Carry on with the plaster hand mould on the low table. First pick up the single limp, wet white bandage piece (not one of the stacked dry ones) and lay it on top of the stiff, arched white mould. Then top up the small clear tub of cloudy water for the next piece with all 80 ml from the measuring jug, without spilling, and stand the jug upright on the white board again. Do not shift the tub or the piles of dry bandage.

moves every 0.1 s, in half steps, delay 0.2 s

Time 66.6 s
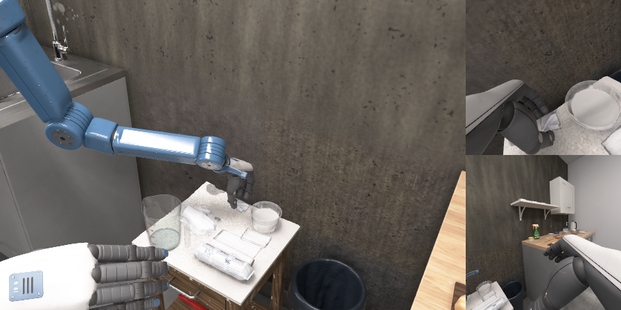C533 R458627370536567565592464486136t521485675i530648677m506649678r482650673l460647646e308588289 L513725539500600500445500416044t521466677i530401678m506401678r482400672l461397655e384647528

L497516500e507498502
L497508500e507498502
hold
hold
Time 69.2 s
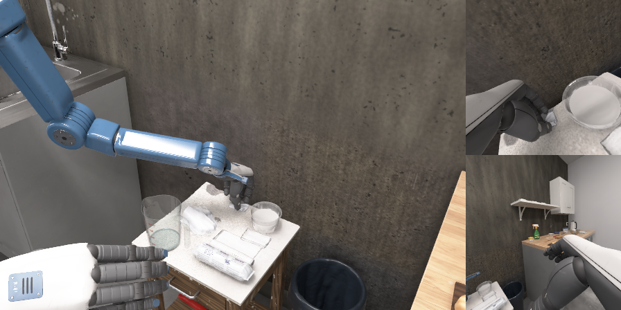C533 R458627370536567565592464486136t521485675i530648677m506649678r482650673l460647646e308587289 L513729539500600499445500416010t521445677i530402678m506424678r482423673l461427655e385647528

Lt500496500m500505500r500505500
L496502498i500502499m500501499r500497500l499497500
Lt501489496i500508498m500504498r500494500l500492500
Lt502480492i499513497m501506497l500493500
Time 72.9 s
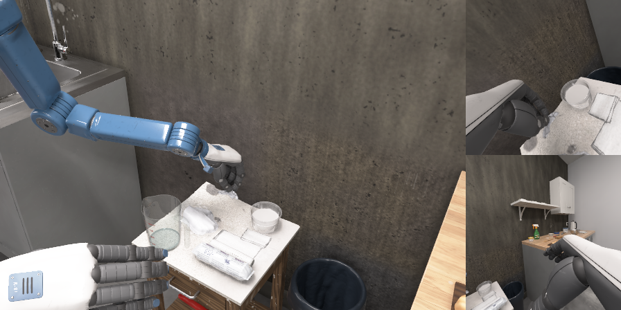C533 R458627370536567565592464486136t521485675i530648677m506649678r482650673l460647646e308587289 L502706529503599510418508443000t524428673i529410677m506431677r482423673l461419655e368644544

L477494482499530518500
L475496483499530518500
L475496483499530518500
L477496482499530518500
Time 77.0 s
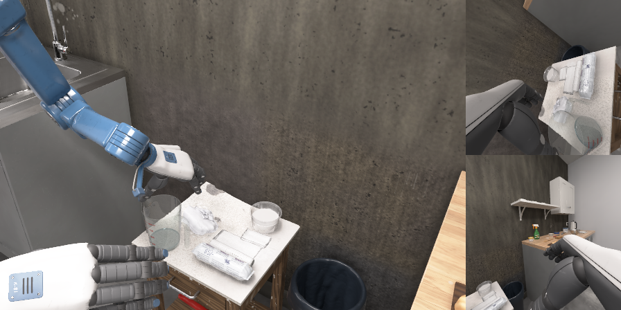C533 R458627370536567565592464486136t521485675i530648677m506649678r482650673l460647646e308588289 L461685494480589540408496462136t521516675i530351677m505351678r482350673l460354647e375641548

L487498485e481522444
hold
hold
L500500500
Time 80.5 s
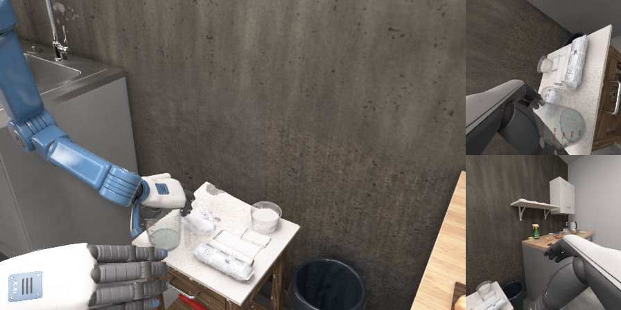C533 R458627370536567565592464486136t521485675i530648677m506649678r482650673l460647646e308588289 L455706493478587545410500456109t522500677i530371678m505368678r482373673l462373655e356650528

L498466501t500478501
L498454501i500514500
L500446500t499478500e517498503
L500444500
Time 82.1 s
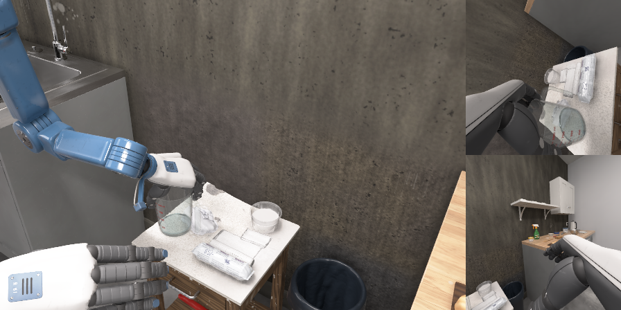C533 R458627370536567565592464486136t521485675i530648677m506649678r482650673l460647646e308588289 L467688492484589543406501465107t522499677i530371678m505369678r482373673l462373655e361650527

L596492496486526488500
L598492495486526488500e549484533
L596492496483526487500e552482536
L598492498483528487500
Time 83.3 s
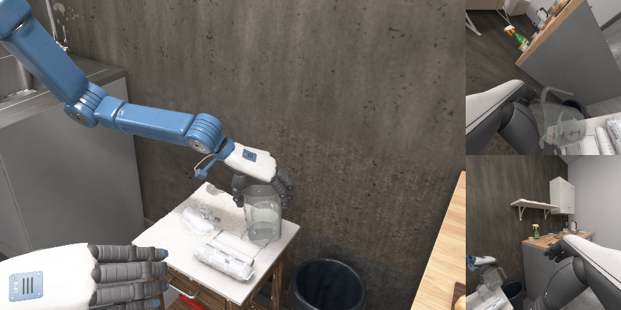C533 R458627370536567565592464486136t521485675i530648677m506649678r482650673l460647646e308588289 L531688489520597512404517520107t522499677i530371678m505369678r482373673l462373655e393638546

L517506523460504487500e489478543
L503508525460502487500e488472551
L495512526462500489500e488472551
L491516529461500491500e494470549
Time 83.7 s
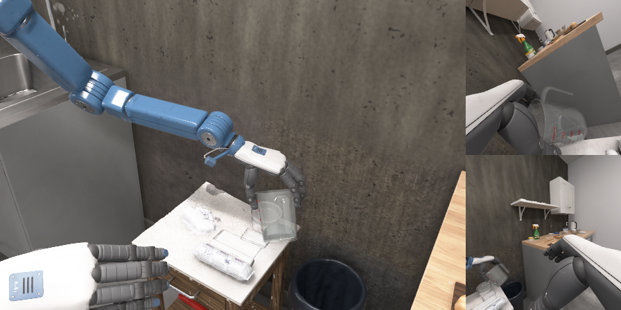C533 R458627370536567565592464486136t521485675i530648677m506649678r482650673l460647646e308588289 L539689492528595485407530521107t521499677i530371678m505369678r482373673l462373655e395632555

L492516526460500492500e507460550
L493516525460500492500e528446554
L492518523462498493500e548432554
L493518525462498493500e563428545
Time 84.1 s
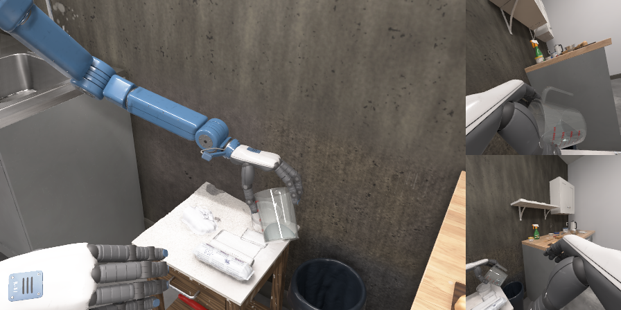C533 R458627370536567565592464486136t521485675i530648677m506649678r482650673l460647646e308587289 L538693495534585460410541512107t521499677i530371678m505369678r482373673l462373655e394624567

L493516525468498494500e562442524
L491514519472502496500e552460506
L493504515478500497500e538480497
L494498512483500497500i499513501m501506500r501504500e526490495
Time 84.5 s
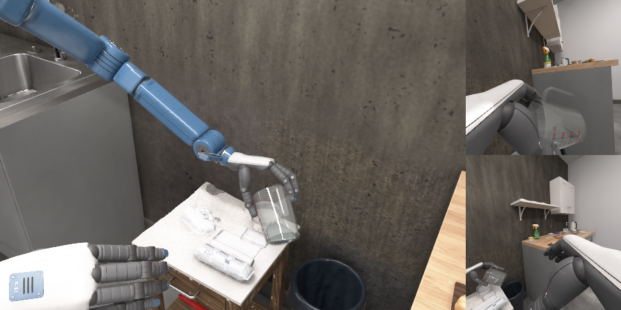C533 R459627370536567565592464486136t521485675i530648677m506649678r482650673l460647646e308588289 L538697499539571441412548499107t520499677i530371678m505369678r482373673l462373655e404612576

L496496511483500497500e518498491
L496494511483502497500
L496498511483500497500
L497496510483500497500
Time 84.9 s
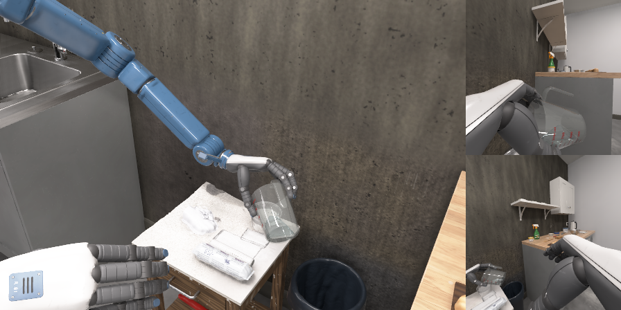C533 R458627370536567565592464486136t521485675i530648677m506649678r482650673l460647646e308587289 L537697502540561431413549493107t520499677i530371678m506369678r482374673l462373655e409608576

L493500510483500497500
L496496511483500497500
L496498511483500497500t502477501i499512500
L497496512484500495500
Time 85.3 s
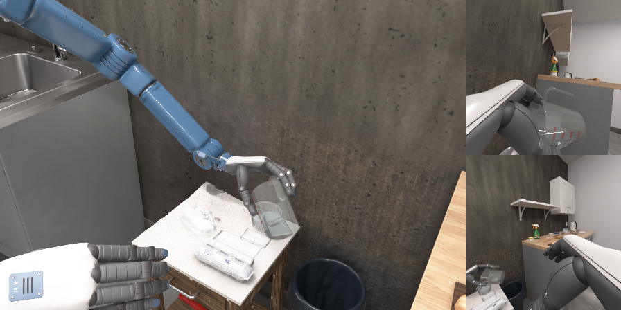C533 R458627370536567565592464486136t521485675i530648677m506649678r482650673l460647646e308588289 L537697504541551425414550487107t520499677i530372678m506369678r482374673l462373655e410610574

L494498512484500495500
L496496511483500497500
L496496511483500497500
L496494511482500496500
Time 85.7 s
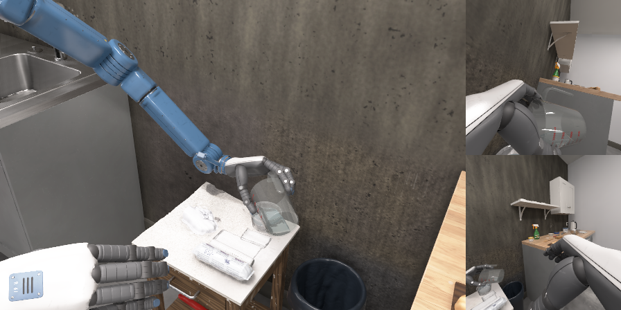C533 R458627370536567565592464486136t521485675i530648677m506649678r482650673l460647646e308588289 L536696506542540419416551481107t521499677i529371678m506369678r482374673l462373655e412613570

L494496512483500497500
L494498512483500497500
L497496512482498496500
L496498511482500496500
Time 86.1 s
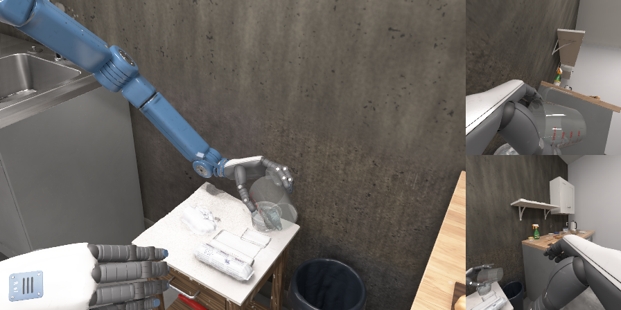C533 R458627370536567565592464486136t521485675i530648677m506649678r482650673l460647646e308588289 L536695509543529414417550475107t521499677i529371678m506369678r482374673l462373655e412616566

L496496511483500497500
L494498509485500496500t503477501r500504500
L495498506490500497500
L497498502494500499500
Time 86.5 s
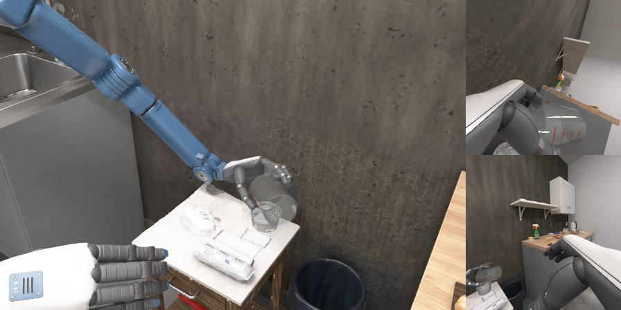C533 R458627370536567565592464486136t521485675i530648677m506649678r482650673l460647646e308588289 L535695511544517412418548469107t521499677i529371678m506369678r482374673l462373655e414620559

hold
hold
L497494500
hold
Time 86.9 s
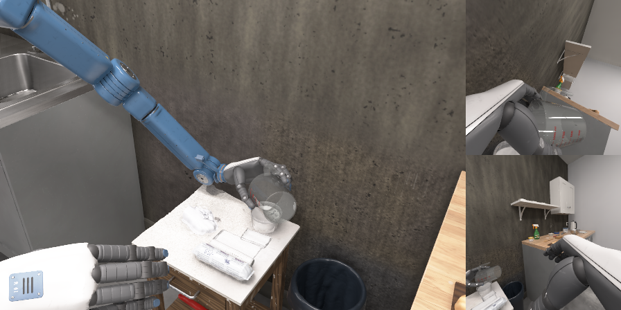C533 R458627370536567565592464486136t521485675i530648677m506649678r482650673l460647646e308588289 L535695512544513411418548467107t522499677i529371678m506369678r482374673l462373655e415623554

Lt500477501
hold
hold
hold
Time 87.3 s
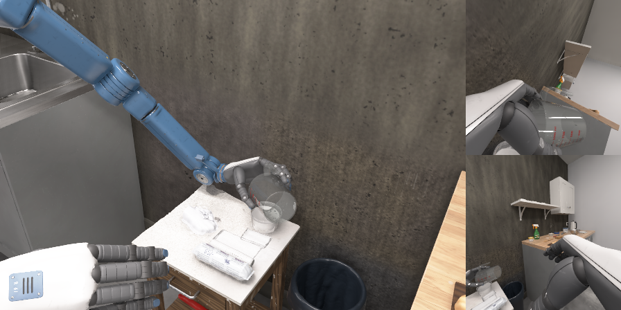C533 R458627370536567565592464486136t521485675i530648677m506649678r482650673l460647646e308588289 L535695512544513411418548467107t522499677i529371678m506369678r482374673l462373655e415623555

hold
hold
hold
hold
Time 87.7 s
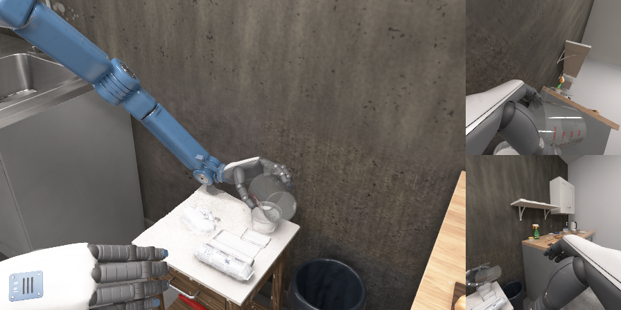C533 R458627370536567565592464486136t521485675i530648677m506649678r482650673l460647646e308588289 L535695512544514411418548467107t522499677i529371678m506369678r482374673l462373655e415623555

hold
hold
hold
hold
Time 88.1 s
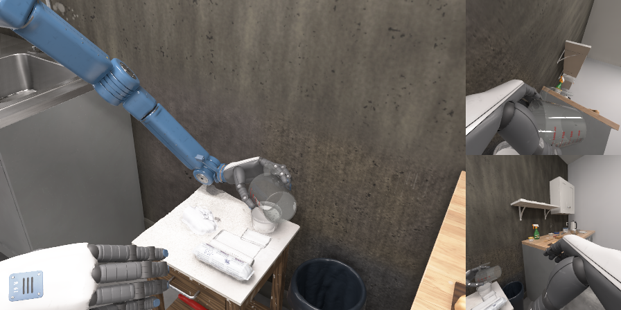C533 R458627370536567565592464486136t521485675i530648677m506649678r482650673l460647646e308588289 L535695512544514411418548467107t522499677i529371678m506369678r482374673l462373655e415623555

hold
hold
hold
hold
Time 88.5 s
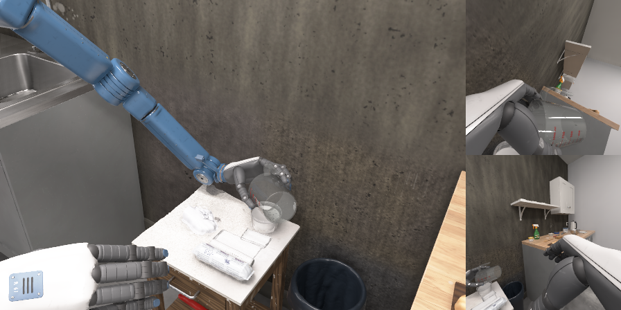C533 R458627370536567565592464486136t521485675i530648677m506649678r482650673l460647646e308588289 L535695512544514411418548467107t522499677i529371678m506369678r482374673l462373655e415623555

hold
hold
hold
hold
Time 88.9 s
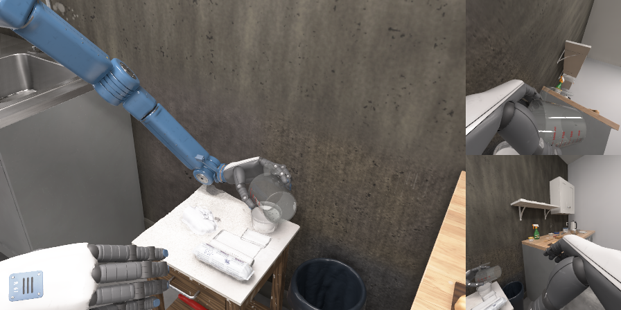C533 R458627370536567565592464486136t521485675i530648677m506649678r482650673l460647646e308588289 L535695512544514411418548467107t522499677i529371678m506369678r482374673l462373655e415623555

hold
Lt499477501
hold
hold
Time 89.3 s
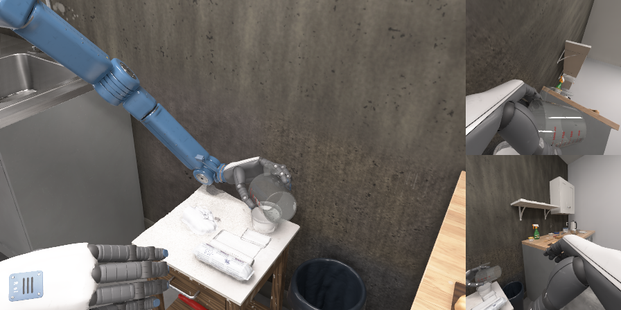C533 R458627370536567565592464486136t521485675i530648677m506649678r482650673l460647646e308588289 L535695512544514411418548467107t522499677i529371678m506369678r482374673l462373655e415623555

hold
hold
hold
hold
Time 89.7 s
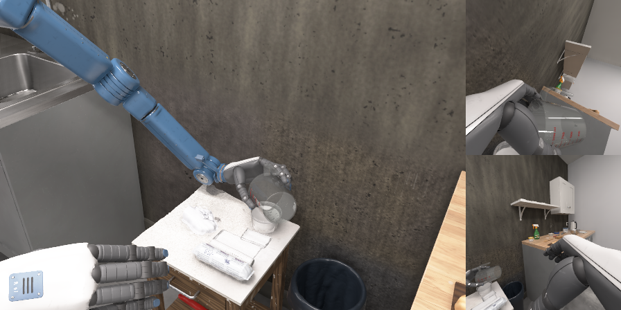C533 R458627370536567565592464486136t521485675i530648677m506649678r482650673l460647646e308588289 L535695512544514411418548467108t520499677i529371678m506369678r482374673l462373655e415623555

hold
hold
Lt502477501
hold
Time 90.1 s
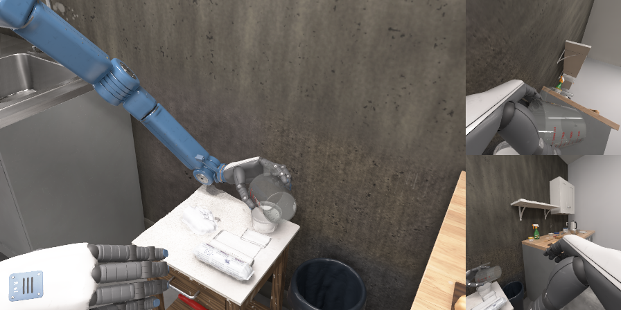C533 R458627370536567565592464486136t521485675i530648677m506649678r482650673l460647646e308588289 L535695512544514411418548467108t520499677i529371678m506369678r482374673l462373655e415623555

hold
hold
hold
hold
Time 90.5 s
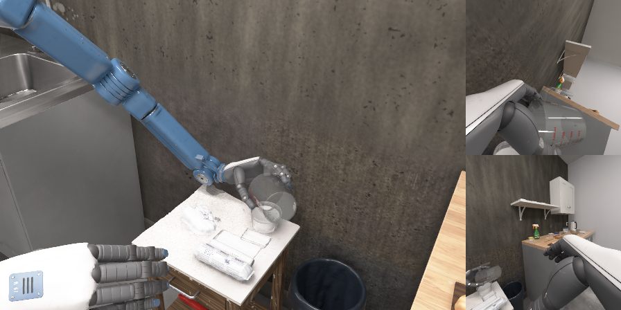C533 R458627370536567565592464486136t521485675i530648677m506649678r482650673l460647646e308588289 L535695512544514411418548467108t521499677i529371678m506369678r482374673l462373655e415623555

L498494494506500501500
L499490488514500502500
L501488484522500503500
L500490480528500504500
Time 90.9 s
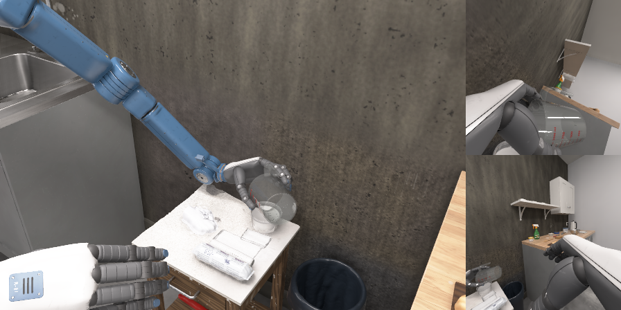C533 R458627370536567565592464486136t521485675i530648677m506649678r482650673l460647646e308588289 L535695511544516412418548469108t521499677i529371678m506369678r482374673l462373655e414622556

L501488474532500506500
L500488473535500507500
L501492474536500505500
L501494474536500505500
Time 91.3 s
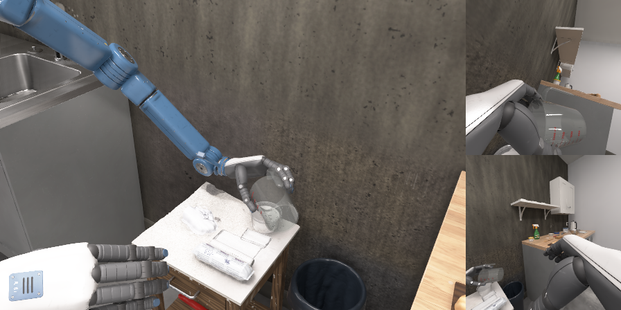C533 R458627370536567565592464486136t521485675i530648677m506649678r482650673l460647646e308587289 L536695507543537417416550479108t521499677i529371678m506369678r482374673l462373655e412615567

L503496473535500507500
L501496474535500507500
L502490476535500507500
L501484474535500507500
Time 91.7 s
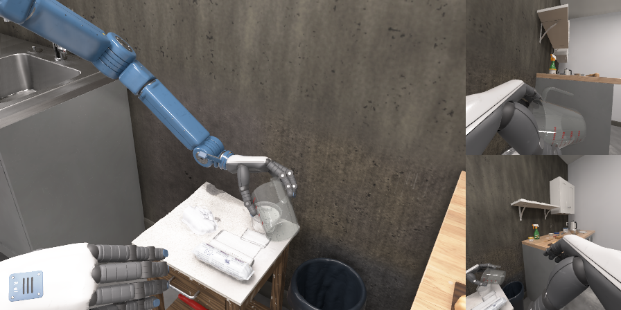C533 R458627370536567565592464486136t521485675i530648677m506649678r482650673l460647646e308587289 L538696502540560430413549492108t521499677i529371678m506369678r482374673l462373655e409609575

L501476474535500504500
L499472476535500504500
L500472480534500505500
L501476482534500505500
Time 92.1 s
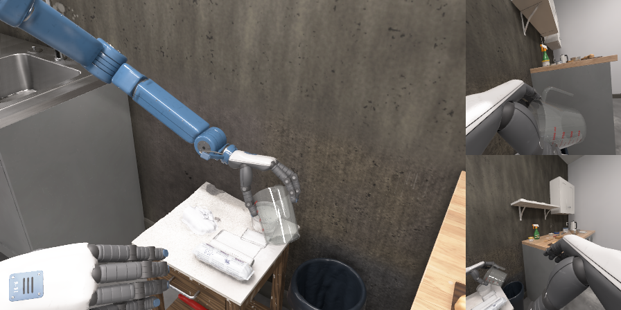C533 R458627370536567565592464486136t521485675i530648677m506649678r482650673l460647646e308587289 L538695497536578449411545505108t521499677i529371678m506369678r482374673l462373655e402613576

R497498500 L505476479535500504500
L505478476536498505500
L502478476536498505500
L499478476535498507500
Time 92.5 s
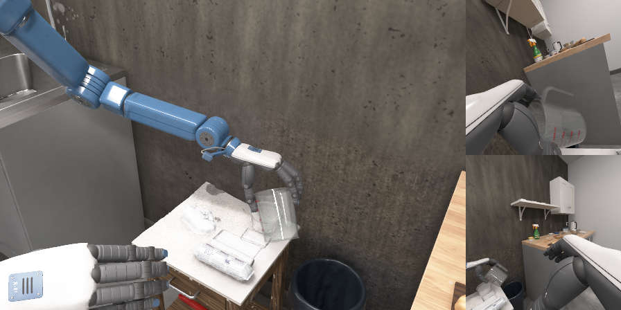C533 R458627370536567565592464486136t521485675i530648677m506649678r482650673l460647646e308587289 L539691494532590471409537516108t522499677i529371678m506369678r482374673l462373655e391630561

L492480476535498507500
L478482477533494508500
R497498502 L457484479532488509500
L437488482528484511500
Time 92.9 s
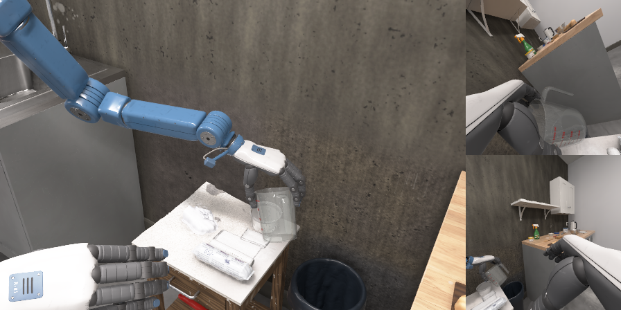C533 R458627370536567565592464486136t521485675i530648677m506649678r482650673l460647646e308587289 L538688491526596496406527522108t522499677i529371678m506369678r482374673l462373655e393636550

L415492486523478511500
L401496491520474510500
L394498494518472511500
L392498495516472511500
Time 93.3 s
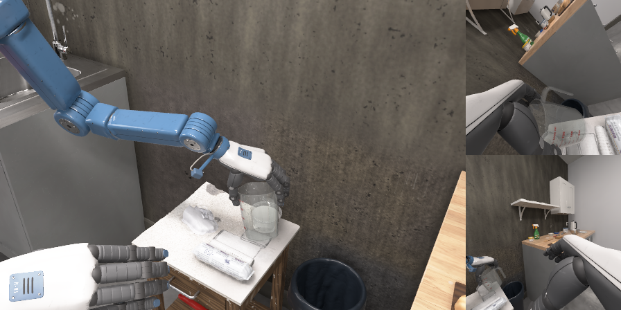C533 R458627370536567565592464486136t521485675i530648677m506649678r482650673l460647646e308588289 L523686490518597517402516512107t522499677i529371678m506369678r482374673l462373655e387642540

R497498500 L393500497514472512500
L394502498515474514500t499477501e458516464
L394502498515474514500e462512466
L396502500514474512500e469508478
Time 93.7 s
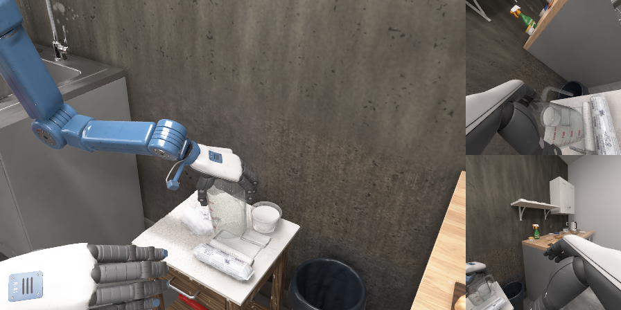C533 R458627370536567565592464486136t521485675i530648677m506649678r482650673l460647646e308588289 L500686490507595530401510492107t522499677i529371678m506369678r482374673l462373655e374648530

L394502501514474512500e471506481
L395502506515474514500e478504491
L395504506515474514500e488500501
L400508506514474512500e487500500
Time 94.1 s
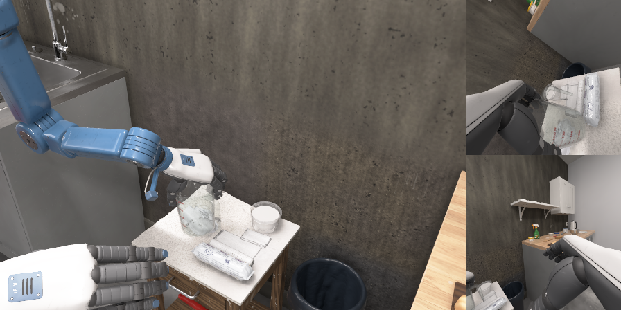C533 R458627370536567565592464486136t521485675i530648677m506649678r482650673l460647646e308587289 L477686492494592539404505473107t522499677i529371678m506369678r482374673l462373655e363650526

L422530505510480510500e480502487
L446552500507486510500e478504484
L472566499
L492564499
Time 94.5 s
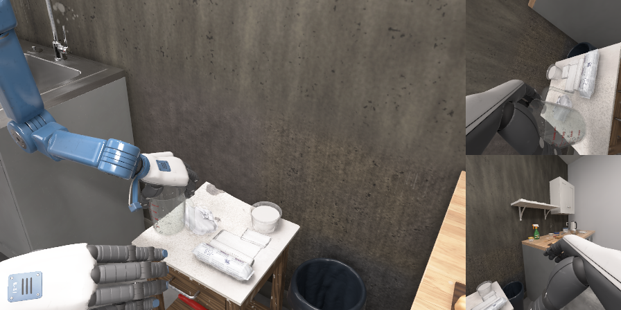C533 R458627370536567565592464486136t521485675i530648677m506649678r482650673l460647646e308587289 L458690494481588544410502457107t522499677i529371678m506369678r482374673l462373655e357650527

L498554501
L498540501
L497528500
L499518498
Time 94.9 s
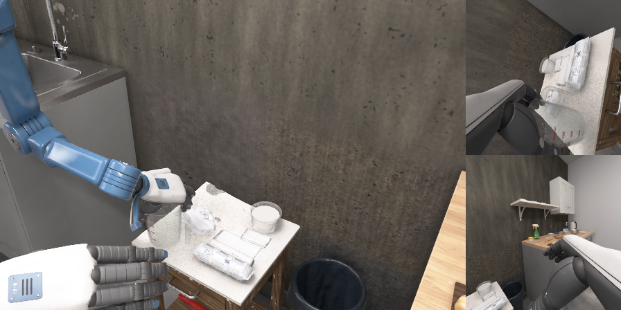C533 R458627370536567565592464486136t521485675i530648677m506649678r482650673l460647646e308587289 L456702494478587545410500456107t522499677i529371678m506369678r482374673l462373655e354650525

hold
L497502500
hold
L498500501
